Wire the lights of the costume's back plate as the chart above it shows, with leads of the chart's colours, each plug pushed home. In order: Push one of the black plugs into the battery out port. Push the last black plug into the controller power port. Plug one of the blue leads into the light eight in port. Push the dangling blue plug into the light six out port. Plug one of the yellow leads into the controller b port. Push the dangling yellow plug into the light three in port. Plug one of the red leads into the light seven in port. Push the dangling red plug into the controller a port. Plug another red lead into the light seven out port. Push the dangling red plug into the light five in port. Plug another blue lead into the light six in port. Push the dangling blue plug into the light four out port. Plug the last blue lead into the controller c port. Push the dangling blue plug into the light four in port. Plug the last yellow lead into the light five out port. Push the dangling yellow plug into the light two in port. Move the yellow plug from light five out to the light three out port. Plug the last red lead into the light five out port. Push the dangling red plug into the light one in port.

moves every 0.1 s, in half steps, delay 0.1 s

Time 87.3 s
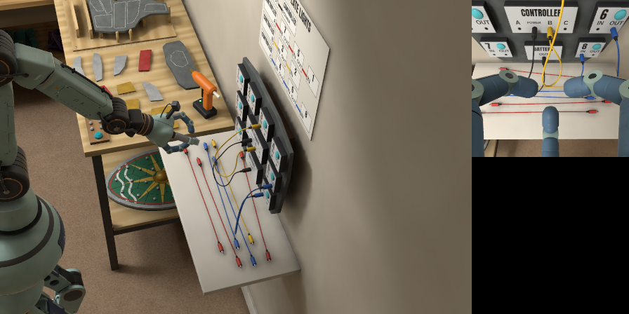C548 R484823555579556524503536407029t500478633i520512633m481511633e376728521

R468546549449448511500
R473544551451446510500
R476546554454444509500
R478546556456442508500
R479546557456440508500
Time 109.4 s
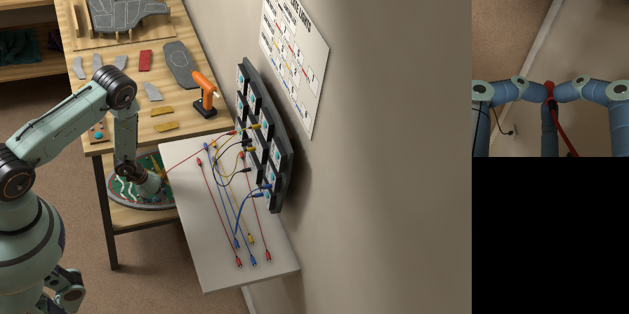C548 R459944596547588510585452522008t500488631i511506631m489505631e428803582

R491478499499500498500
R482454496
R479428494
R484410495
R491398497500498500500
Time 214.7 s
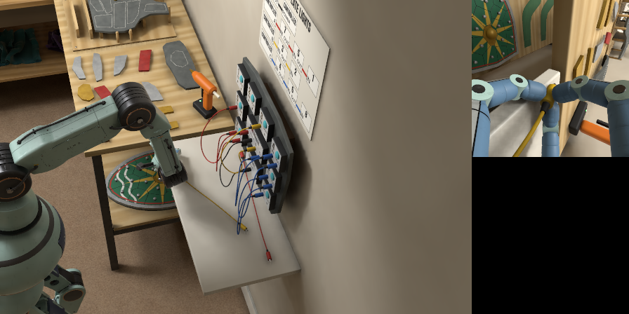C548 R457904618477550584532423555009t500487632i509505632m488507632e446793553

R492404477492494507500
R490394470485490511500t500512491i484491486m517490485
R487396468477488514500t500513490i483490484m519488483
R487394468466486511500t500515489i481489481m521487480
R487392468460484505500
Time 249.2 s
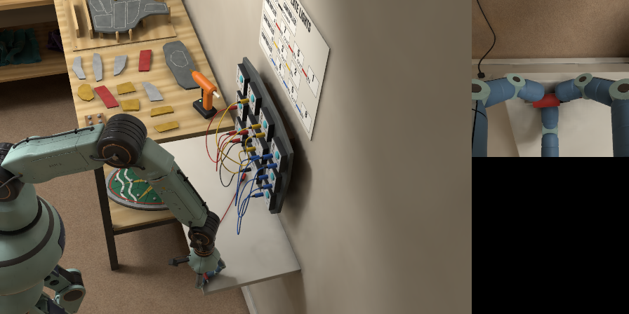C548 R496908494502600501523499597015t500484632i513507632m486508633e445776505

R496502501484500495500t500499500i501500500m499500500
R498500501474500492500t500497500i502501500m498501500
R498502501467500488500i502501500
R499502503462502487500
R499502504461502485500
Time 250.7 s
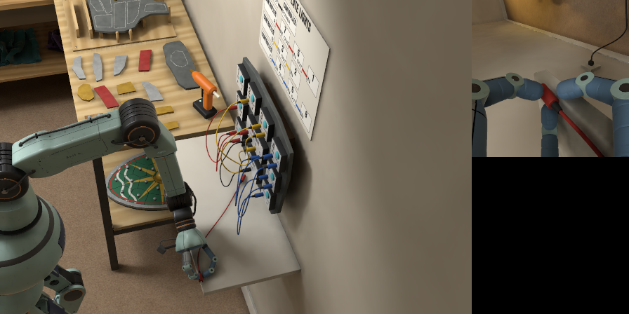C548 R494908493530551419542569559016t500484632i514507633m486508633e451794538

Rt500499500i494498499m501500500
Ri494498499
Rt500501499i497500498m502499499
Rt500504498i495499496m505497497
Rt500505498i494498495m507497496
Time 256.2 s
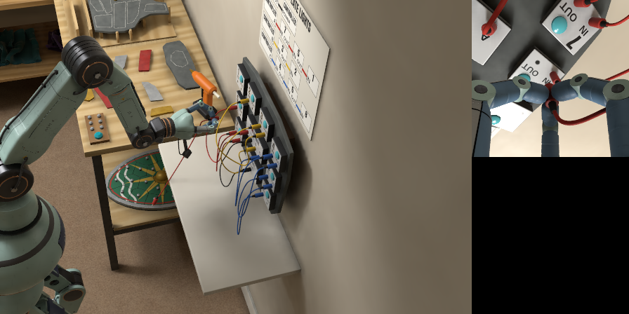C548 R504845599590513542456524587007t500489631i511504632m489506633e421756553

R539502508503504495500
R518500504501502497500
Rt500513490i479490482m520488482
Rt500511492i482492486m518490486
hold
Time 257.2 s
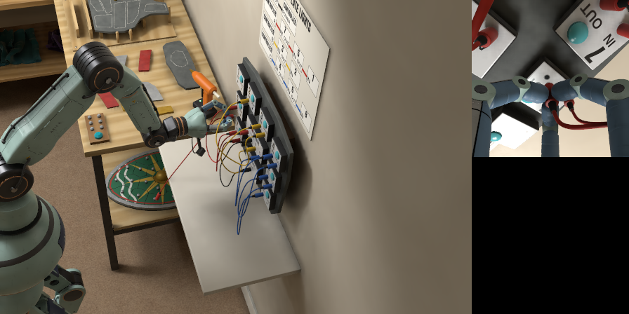C548 R513845601592507538462525589007t500489632i511504632m489506633e426762556

R516500503500500500500
R518500504
R518500504
R518500504t500512492i481491485m519489485
R523500505t500513490i479490482m521488482
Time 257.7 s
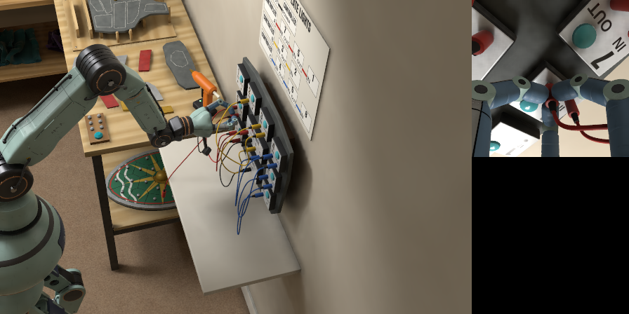C548 R517845602592506538462525589007t500489631i511504632m489506633e427764556

R523500505t500515489i477489480m522487480
R521500506t500516488i476488478m523487478
R516500503i476488479
Rt500515489
hold
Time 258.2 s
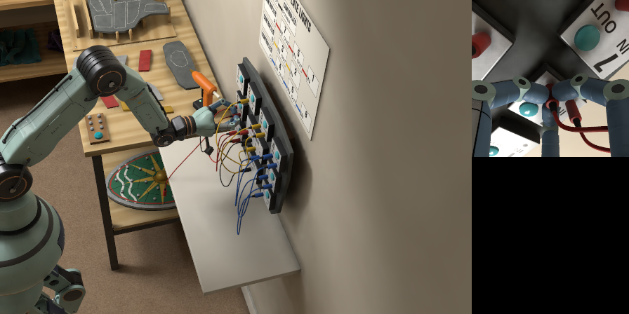C548 R519845603592506538461525589007t500490631i511504632m489507633e428765556

hold
R511500503t500511492i481491484m519489484
R504500501t500501497i493498493m507496493
R502500499t500492501i504504499m496502499
R499500498t500490502i507506500m493504500
R494500496t500489503i508507502m492504501
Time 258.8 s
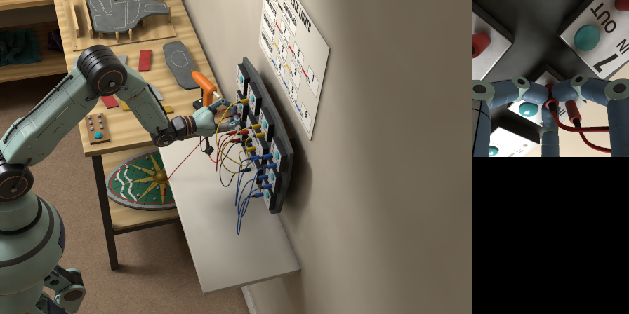C548 R519845603592506538462525589009t500488630i511504631m488507631e428765556

R488500496t500495501m494503501
R477500495t500499500i502502501m498501501
R468500492t500498500i503501500m498502500
R453500486499500504500t500497500i503501500m498502500
R439498482501498510500
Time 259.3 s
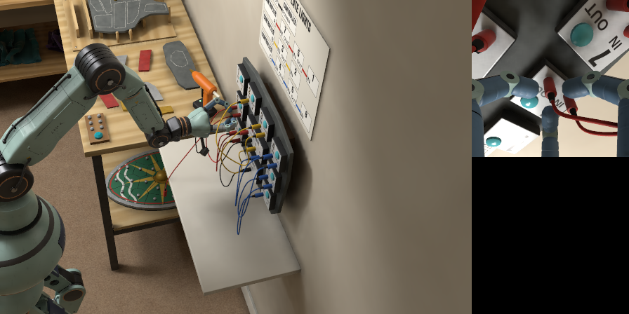C548 R514845601592506538462525589027t500478633i519511633m481511633e426763556

R428498480509500527500
R424498479516502547500
R425498476522506560500
R430500479525512563500
R430502481527516563500
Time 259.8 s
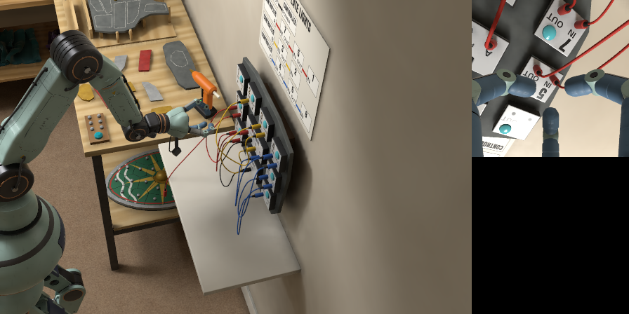C548 R495845596587530539458503591033t500476633i521512633m479512633e413748549

R430508479528520560500
R430524479530526558500
R432542480529530556500
R440560484529536549500
R445578487530542545500
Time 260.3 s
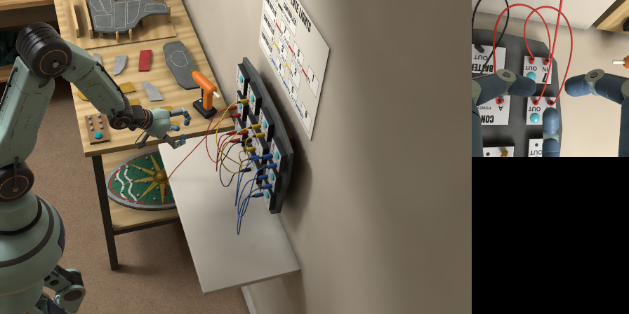C548 R476851590568563536488461591033t500476633i522512633m479512633e399737539

R453590490528548541500
R461592492525548538500
R466596492526550534500
R468596494525552530500
R470598493523554526500
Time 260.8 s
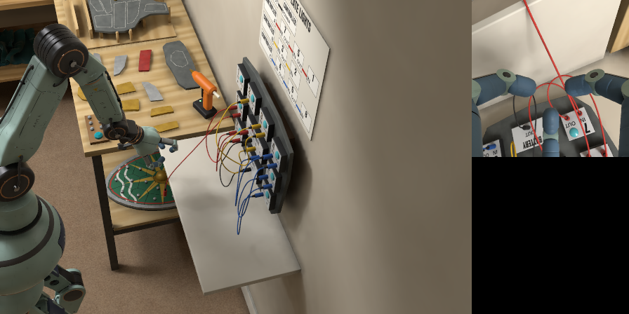C548 R463876587556578528543444571033t500476633i522512633m479512633e408745549

R470598493521552520500
R473598494520548515500
R478596497516544511500
R487586498511532507500
R495572497503516503500
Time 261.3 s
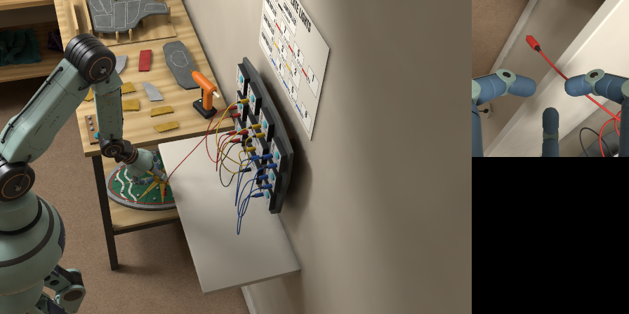C548 R456903585552584518578445531033t500476633i522512633m479512633e420764566

R501554497
R504540501
R505522503
R503508501
hold
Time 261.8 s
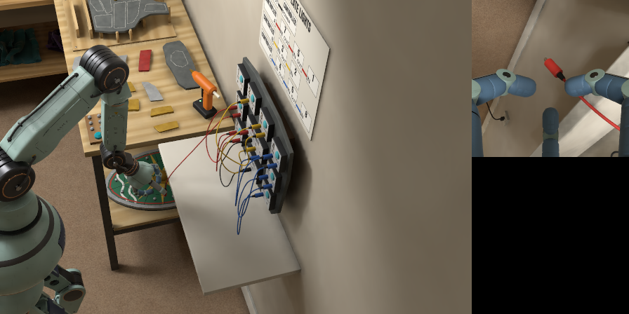C548 R456916585552584515581446524033t500476633i522512633m479512633e426777572

hold
R507512508499504496500
R514524518497508492500
R519532519497510491500
R520532515499508490500
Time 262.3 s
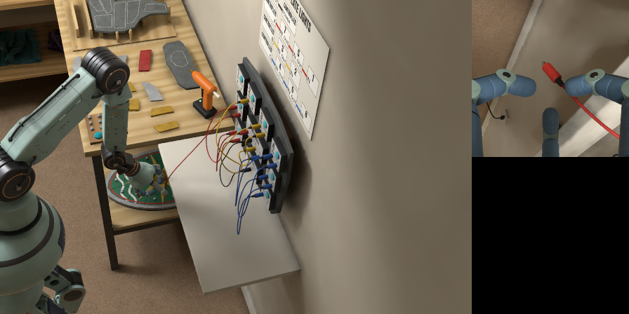C548 R458919587554583513580444522033t500476633i522512633m479512633e426781575

R517528507
R514520504499502498500
R509510501
hold
Ri499502500
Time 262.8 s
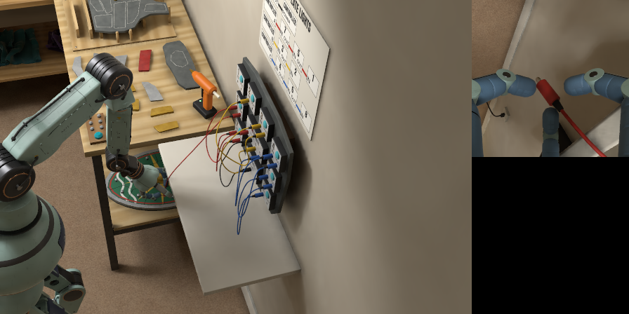C548 R462926589559580510578441520032t500476633i522511633m479512633e427789579

Rt500506500i495499500m504497500
R502500499500500500500
Rm504497500
R500500500t500503500i495498500m504497500
Rt500503500i496498500m504498500
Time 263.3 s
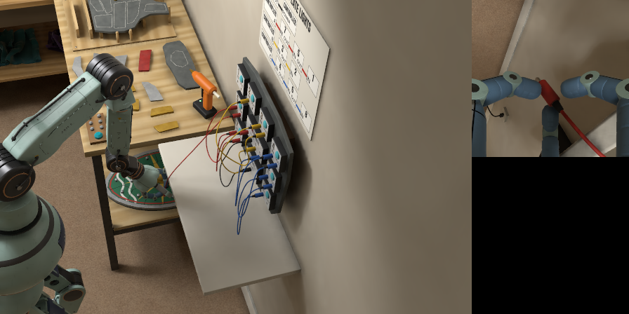C548 R462926589559580510578440520023t500481633i517510633m483510633e427789579

Rt500503500i496498500m504498500
Rt500504500i496498500m505498500
Rt500504500i496498500m504498500
Rt500504500i498499500m502499500
Rt500504500i500500499m500500499
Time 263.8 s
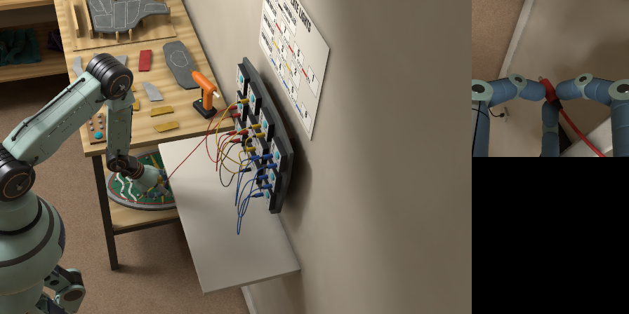C548 R462926589559580510578440520012t500486633i513507633m487507633e427789579

Rt500502498i494497496m506497496
Rt500508493i485492488m515492488
Rt500513489i478488481m522488481
Rt500514489i478488480m522488480
Ri478489481m522489481
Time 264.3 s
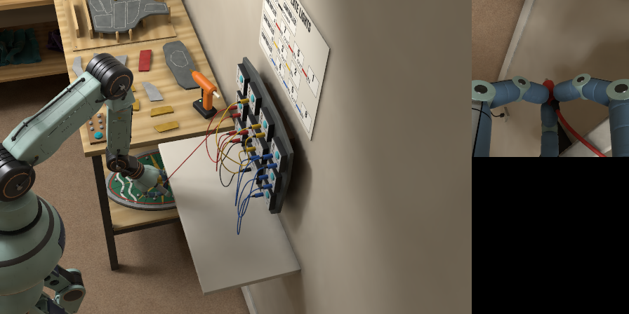C548 R462926589559580510578440520008t500489631i512506632m489505632e427789579

hold
hold
R491478499
R480452496
R477426495502502499500
R482408496506504500500
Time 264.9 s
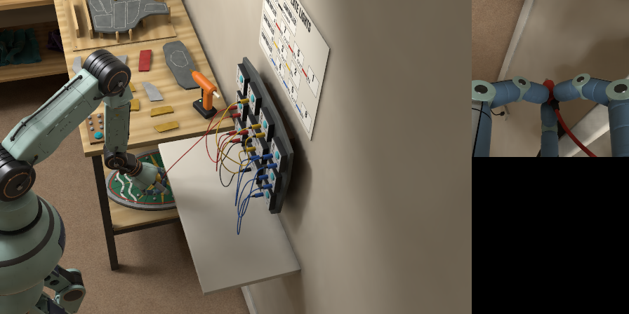C548 R460920588559580510578440520008t500489631i512505632m489505632e425784578

R493400498518518503500
R503400501532534506500
R510406505541544510500
R513414508544550511500
R516416511546552510500
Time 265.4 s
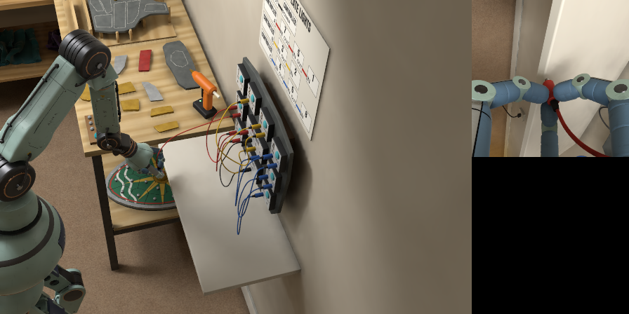C548 R458895588558580515581443489008t500489631i512505632m489505632e415759566

R516416511547550510500
R516416511549550507500i478490481m523490481
R517414513551550507500
R517416513550548505500
R520416515549546503500
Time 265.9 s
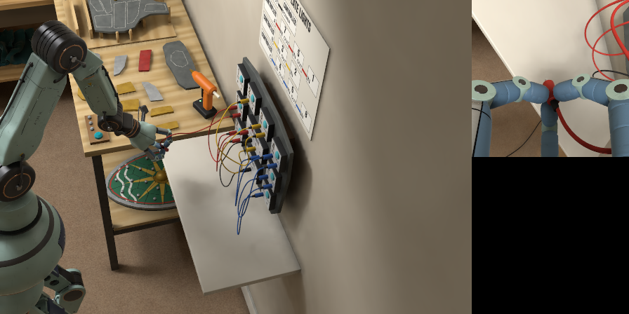C548 R463871592560576523566469431008t500490631i512505632m489505632e404743551

R520414517551546502500
R518412517553544501500
R516414516555542501500
R518414515557542500500
R521416518559540500500i477491480m523491480
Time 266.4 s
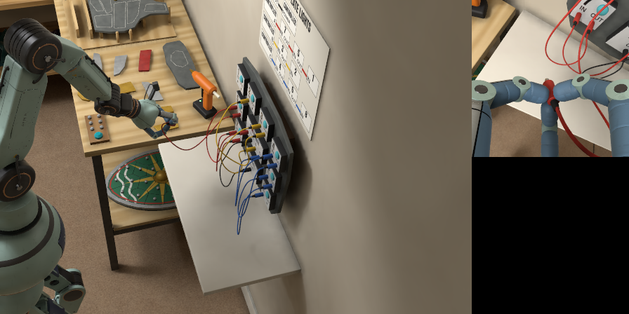C548 R467847596570565531530513405007t500490631i512506632m489505632e392735540

R526420521559538500500
R535422524558538498500
R546432525558538498500
R561448526560538497500
R575464528558538496500
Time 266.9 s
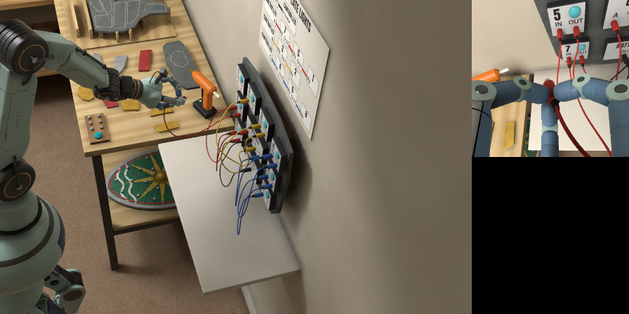C548 R476825602582546534497563423007t500490631i512506632m489506632e387732536

R584482531555538495500
R588496530550536492500
R582504526537526492500
R570502521523514492500
R554500516511506494500
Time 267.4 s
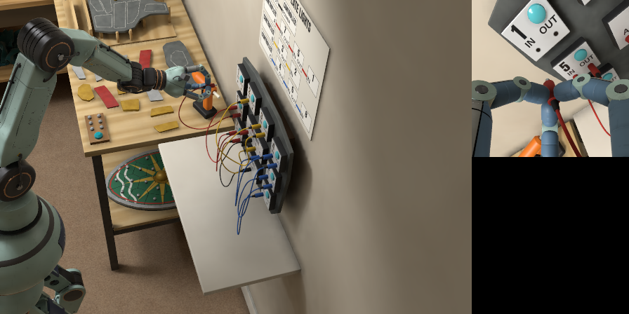C548 R498819609593529524481591464007t500490631i512506632m489506632e400740548

R537502511501502497500
R521502506
R507500502
hold
Rt500512490i476491479m524491479
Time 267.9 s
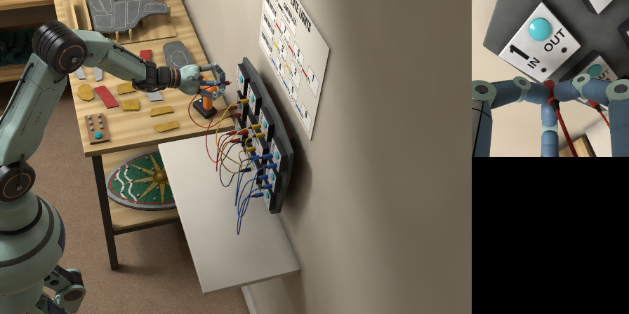C548 R508819612594526522482593469007t500490631i512506632m489506632e405745552

hold
R505502503
R512500504501500497500
R516500505
R518500504
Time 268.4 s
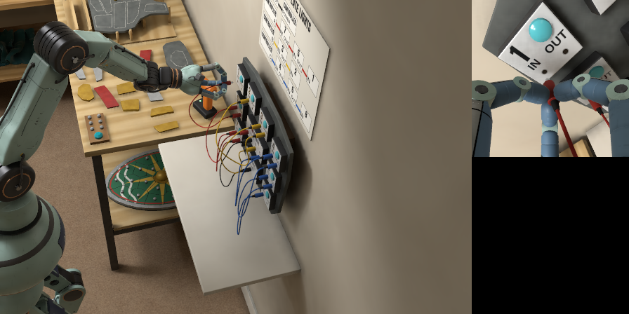C548 R509819613594525522483594469007t500490631i512506632m489506632e406745553

R516500505
R516500505
R516500505
R518500504
R521500506t500511492i477491480m524491480
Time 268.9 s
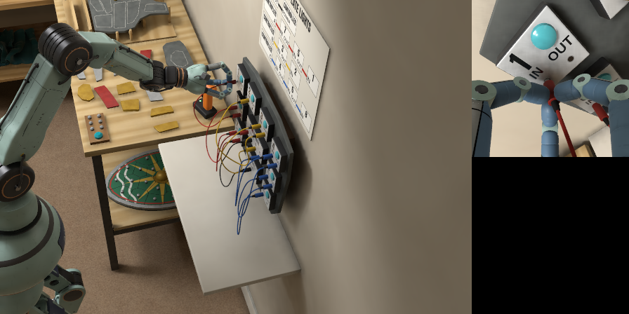C548 R513819614594524522483594469007t500490631i512506632m489506632e408747554

R523500507
R521500508
R516502505
Rt500512491i478487481m521487480
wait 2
R509502503t500506496i488493492m512493492
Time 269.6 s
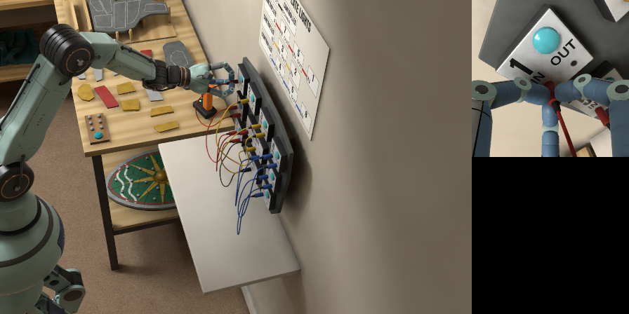C548 R515819614594524522483594469007t500491630i512507632m489507632e409748554

R503502501t500501500i499500500m501500500
R500502500t500498500i501501500m499501500
R498502501t500496500i503503500m497503500
R496502499t500491501i506504500m494504500
R488500496i506504500m494504500
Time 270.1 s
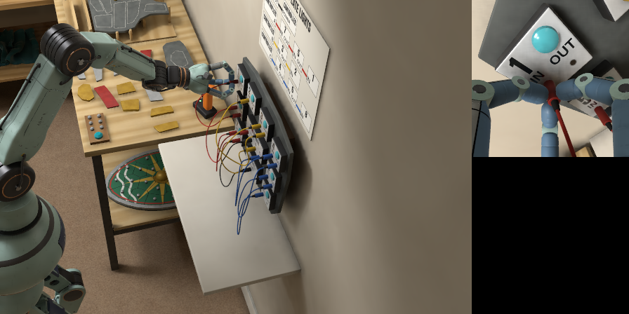C548 R514819614594524522483594469013t500488630i514508632m487508632e409748554

R475498494t500494502i504502501m496502501
R463498491t500494501i504502500m496503500
R449500485499500503500t500487502i509505500m490505500
R434500480497500505500i508505500m491505500
R416502475496500514500
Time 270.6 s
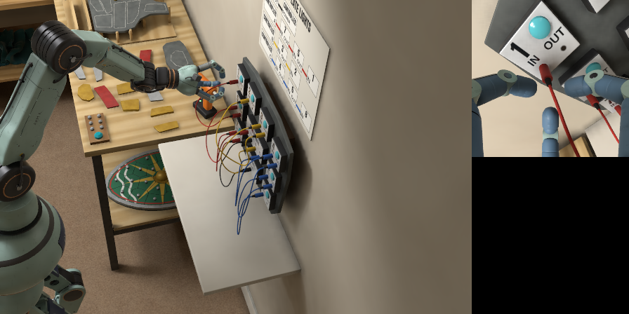C548 R505819611594525523482593469036t500474633i523513632m478513632e405744552

R402502471496502520500t500497499
R398504471495504523500
R400508470495502525500
R400510472496500527500
R400512472496498527500
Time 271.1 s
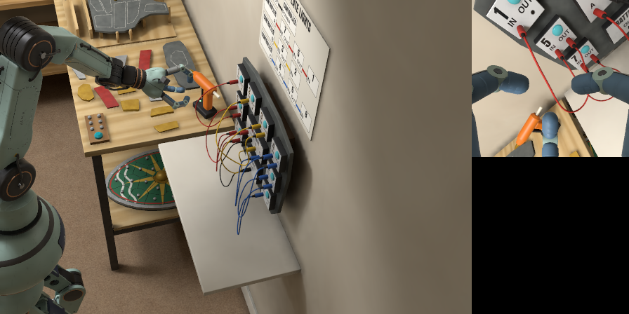C548 R478821603588543521466587466046t500468632i527516632m473515633e389734541

R400516470496498527500
R406518472495496525500
R416516475496494520500
R430514479496494514500
R446512484499496509500
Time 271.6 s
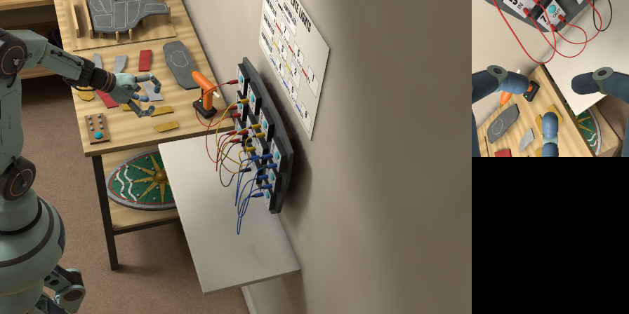C548 R453826596577560522451578461046t500468632i527516632m473515633e377729527

R463510491499498504500
R482506496
hold
hold
hold
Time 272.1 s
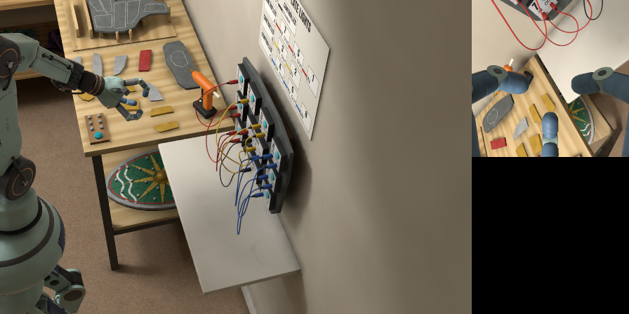C548 R446827594575562523449576460046t500468632i527516632m473515633e374728522

hold
hold
hold
hold
hold
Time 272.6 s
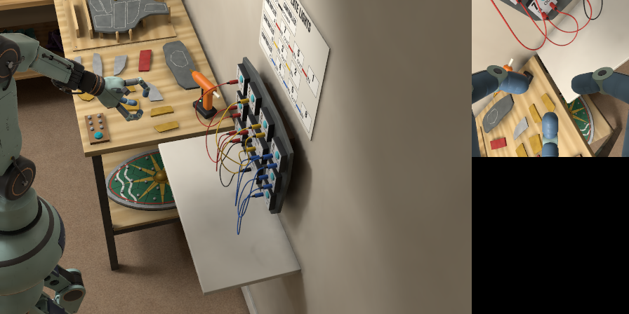C548 R446827594575562523449576460046t500468632i527516632m473515633e374728523

hold
hold
hold
hold
hold
